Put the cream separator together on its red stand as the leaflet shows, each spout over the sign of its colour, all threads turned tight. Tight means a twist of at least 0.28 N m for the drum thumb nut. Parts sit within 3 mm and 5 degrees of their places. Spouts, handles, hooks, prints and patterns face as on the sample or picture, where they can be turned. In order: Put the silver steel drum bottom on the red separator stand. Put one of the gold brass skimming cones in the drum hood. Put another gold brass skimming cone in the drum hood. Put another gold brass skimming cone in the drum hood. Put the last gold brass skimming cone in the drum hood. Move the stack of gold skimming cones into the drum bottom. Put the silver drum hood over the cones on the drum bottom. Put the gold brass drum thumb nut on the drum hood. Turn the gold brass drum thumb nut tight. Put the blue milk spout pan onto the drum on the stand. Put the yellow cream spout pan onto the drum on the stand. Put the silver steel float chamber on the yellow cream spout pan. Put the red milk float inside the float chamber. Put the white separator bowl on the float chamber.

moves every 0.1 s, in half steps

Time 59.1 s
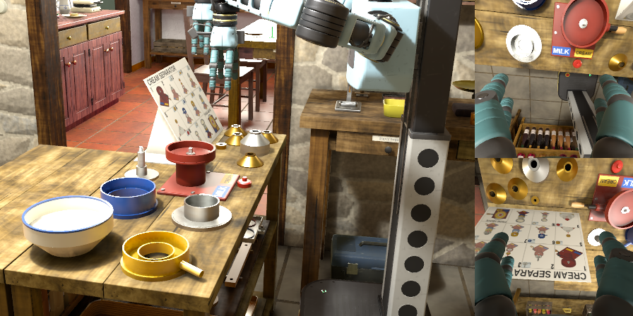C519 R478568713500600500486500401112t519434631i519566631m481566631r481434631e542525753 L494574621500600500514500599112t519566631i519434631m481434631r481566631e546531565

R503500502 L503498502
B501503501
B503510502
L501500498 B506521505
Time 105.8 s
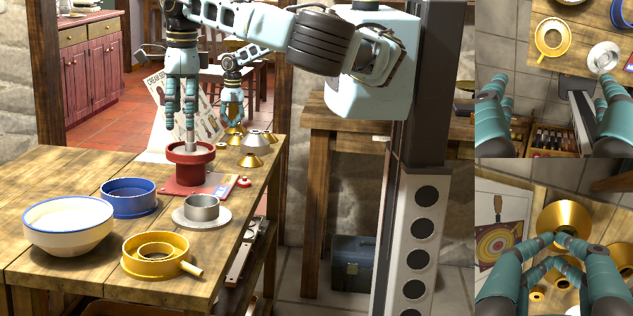C519 R501643769500600500600500504000t519494631i519508631m481505630r481495630e554555725 L476574534500600500501500600112t519566631i519434631m481434631r481566631e534531485

R509454474
R515450459
R520446443
R526446427
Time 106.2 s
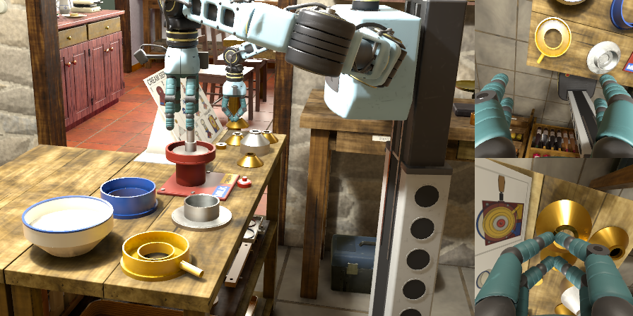C519 R502636762500600500600500504000t519494631i519508631m481505630r481495630e562550727 L476574534500600500501500600112t519566631i519434631m481434631r481566631e534531485

R530446411
R534448399
R535452387
R538460384
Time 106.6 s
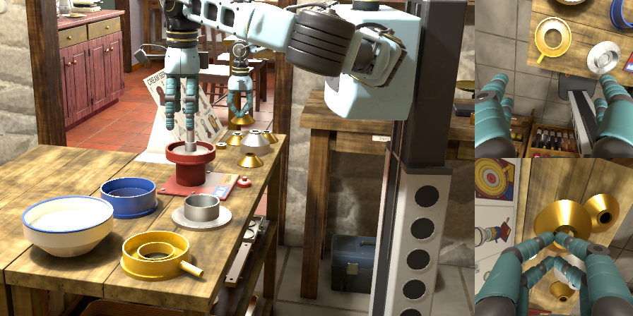C519 R507628747500600501600500504000t519494631i519508631m481505630r481495630e575546728 L476574534500600500501500600112t519566631i519434631m481434631r481566631e534531485

R539470385e558490495
R536478393e548492493
R533486400
R529492412
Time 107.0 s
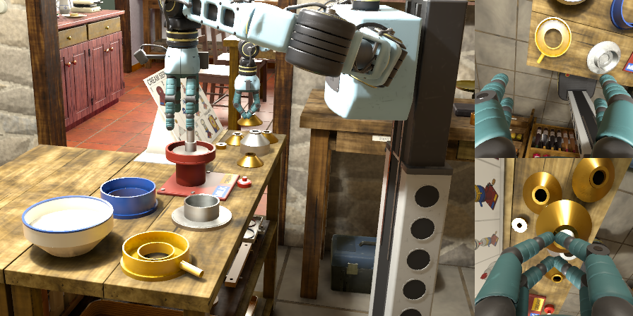C519 R513625730500600501600500504000t519494631i519508631m481505630r481495630e584543727 L476574534500600500501500600112t519566631i519434631m481434631r481566631e534531485

R525496424
R520500438
R517502450
R513504465
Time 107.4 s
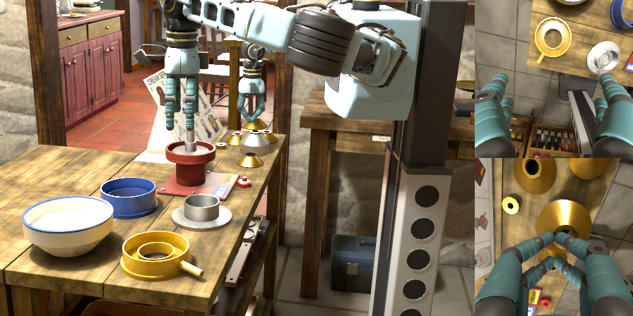C519 R516625720500600500600500504000t519494631i519508631m481505630r481495630e587542726 L476574533500600500501500600112t519566631i519434631m481434631r481566631e534531485

hold
R505500489
hold
hold
hold
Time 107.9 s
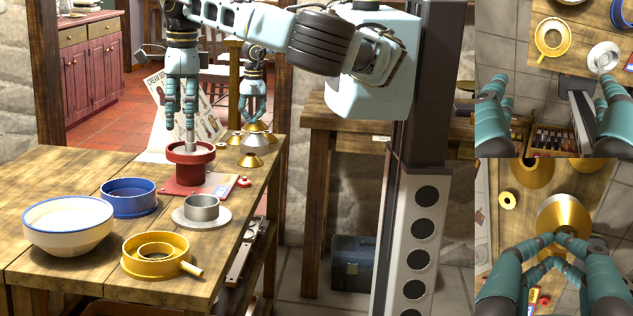C519 R516626719500600500600500504000t519494631i519508631m481505630r481495630e587542726 L476574534500600500501500600112t519566631i519434631m481434631r481566631e534531485

R502502501500500503500
R502508501
R503520502
R502528501
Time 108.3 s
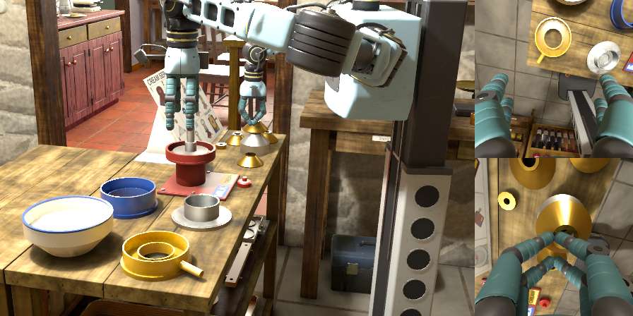C519 R516628719499600500600501504000t519494631i519508631m481505630r481495630e587542726 L476574533500600500501500600112t519566631i519434631m481434631r481566631e534531485

R502530501
R501526498
R501520498
R502516497
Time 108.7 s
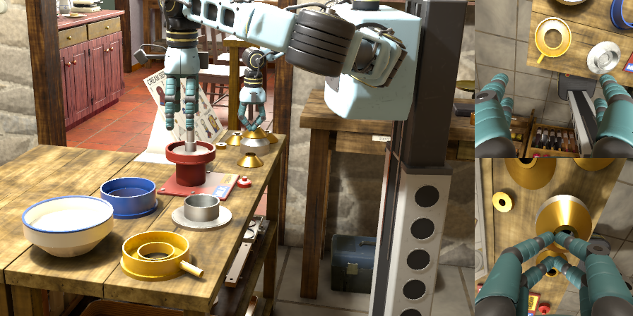C519 R516633719499600500600501504000t519494631i519508631m481505630r481495630e585543727 L476574534500600500501500600112t519566631i519434631m481434631r481566631e534531485

R503512500
hold
hold
R501500498
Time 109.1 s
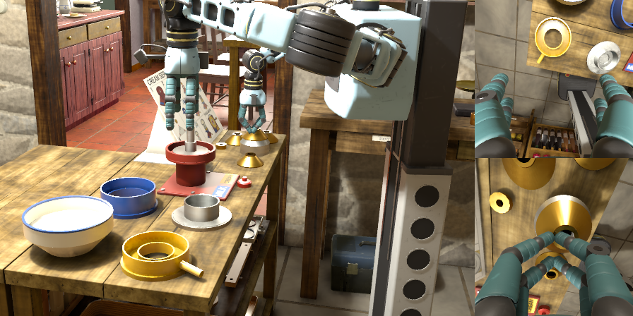C519 R516634719499600500600501504000t519494631i519508631m481505630r481495630e584543727 L476574534500600500501500600112t519566631i519434631m481434631r481566631e534531485

hold
hold
hold
R501500498t500512494i500477486m500482489r500518489
Rt500504498i500492496m500493497r500507497
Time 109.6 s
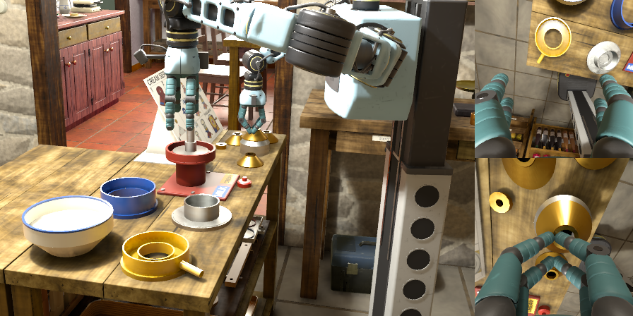C519 R516635719499600500600501504000t519493631i519508631m481505630r481495630e584543727 L476574533500600500501500600112t519566631i519434631m481434631r481566631e534531485

Rt500499500i500501500m500501500r500499500
Rt500497500i500503500m500503500r500497500
Rt500495500i500505500m500505500r500495500
Rt500493500i500506499m500506500r500494500
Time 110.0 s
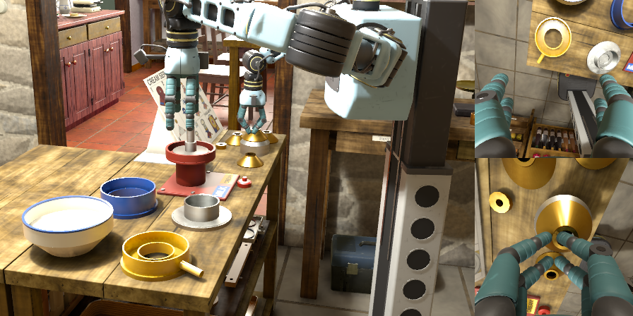C519 R516635719499600500600501504007t519489631i519512631m481509630r481491630e584543727 L476574533500600500501500600112t519566631i519434631m481434631r481566631e534531485

R503494500i500504500m500506501r500494501
R503488500t500497500i500502500
R502474501r500497501
R499464504m500502500
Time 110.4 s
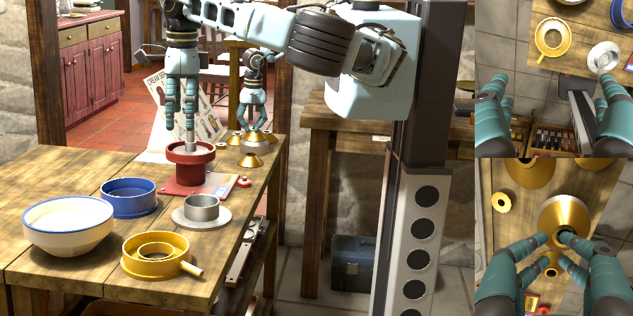C519 R516632719499600500600501504014t519485631i519515631m481514631r481486631e585543727 L476574533500600500501500600112t519566631i519434631m481434631r481566631e534531485

R490460520
R477466538m500501500
R464482563
R453500582
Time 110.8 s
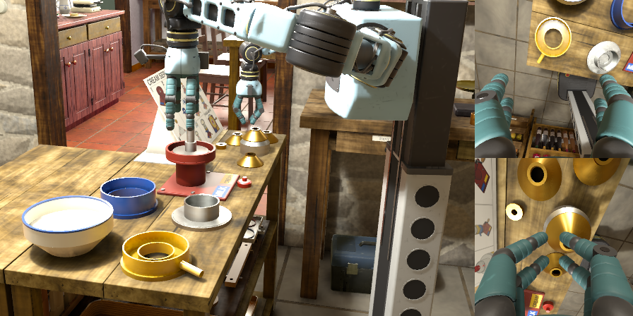C519 R513628724499600500600501504014t519485631i519515631m481515631r481485631e584543727 L476574533500600500501500600112t519566631i519434631m481434631r481566631e534531485

R448526591
R448550588
R459566574501500498500
R468572558
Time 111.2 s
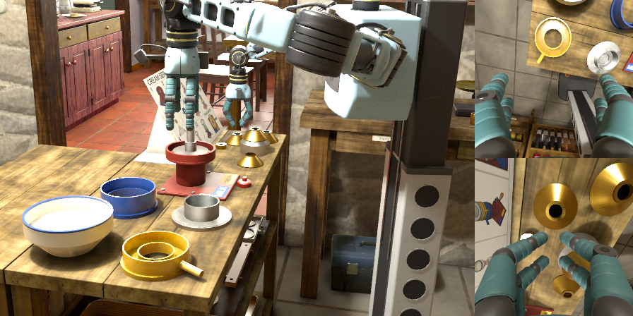C519 R504635739500600499600500504014t519485631i519515631m481515631r481485631e574546728 L476574534500600500501500600112t519566631i519434631m481434631r481566631e534531485

R479562539
R487548525
R495530514
hold
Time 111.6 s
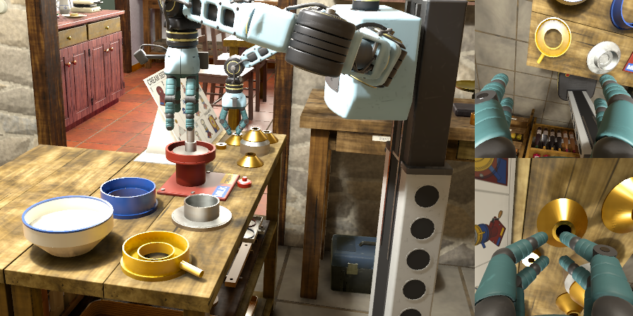C519 R502643744500600499600500504014t519485631i519515631m481515631r481485631e566549728 L476574534500600500501500600112t519566631i519434631m481434631r481566631e534531485

hold
R501500498
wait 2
R501506498
R500512497
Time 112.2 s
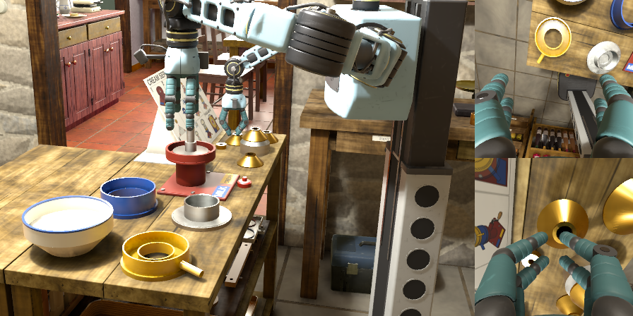C519 R502644744500600500600500504014t519485631i519515631m481515631r481485631e566549728 L476574533500600500501500600112t519566631i519434631m481434631r481566631e534531485

R501516498
R501516498
R501514498
R501510498
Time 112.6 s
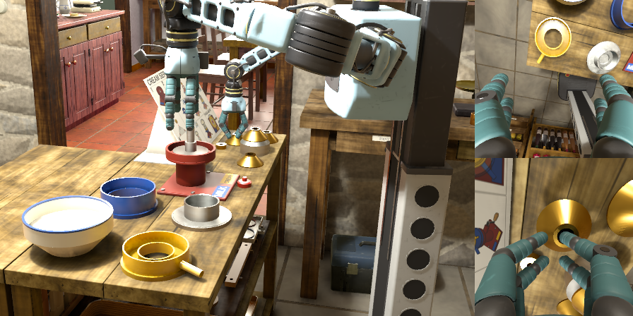C519 R502646744500600500600500504014t519485631i519515631m481515631r481485631e565550728 L476574534500600500501500600112t519566631i519434631m481434631r481566631e534531485

hold
hold
hold
hold
Rt500504500i500495500m500496500r500505500
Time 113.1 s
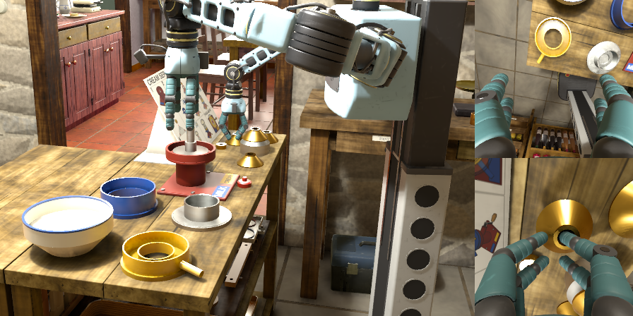C519 R502647744500600500600500504014t519485631i519515631m481515631r481485631e564551728 L476574533500600500501500600112t519566631i519434631m481434631r481566631e534531485

hold
Rt500504500i500495500m500496500r500506500
Rt500504500i500494500m500496500r500506500
Rt500504500i500494500m500496500r500505500
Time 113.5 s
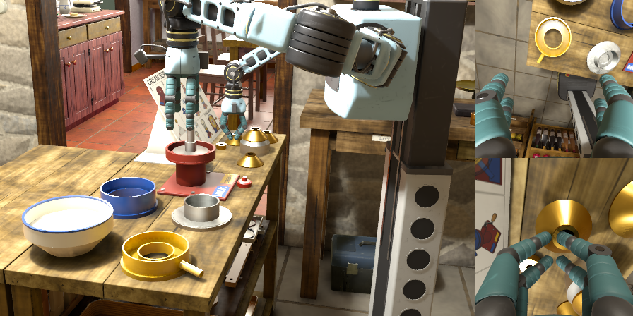C519 R502647744500600500600500504004t519490631i519510632m481510631r481492631e564551728 L476574533500600500501500600112t519566631i519434631m481434631r481566631e534531485

Rt500499500i500499499m500496500r500505499
Rt500499500i500500499m500496500r500503500
Rt500501500i500497499r500501500
Rt500509497i500486495m500490495r500511495
Rt500515493i500476488m500480489r500521488
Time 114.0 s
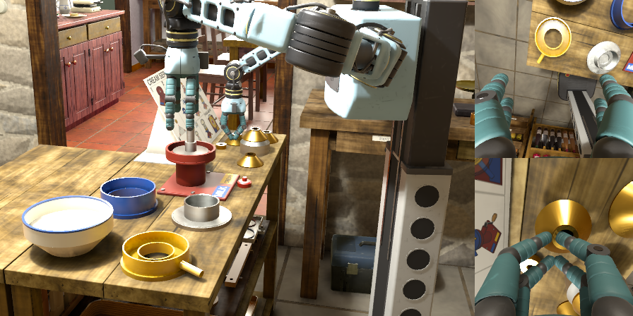C519 R502647744500600500600500504001t519491631i519508632m481507631r481495631e564551728 L476574533500600500501500600112t519566631i519434631m481434631r481566631e534531485

Rt500519490i500470482m500474483r500528482
hold
R503500500
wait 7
R501498498
hold
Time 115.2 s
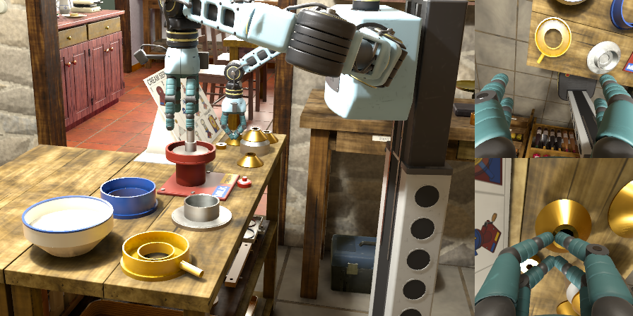C519 R502647744500600500600500504000t519493630i519508631m481506630r481496631e564550728 L476574533500600500501500600112t519566631i519434631m481434631r481566631e534531485

R501494498
R501490498
R501480498
R501466498
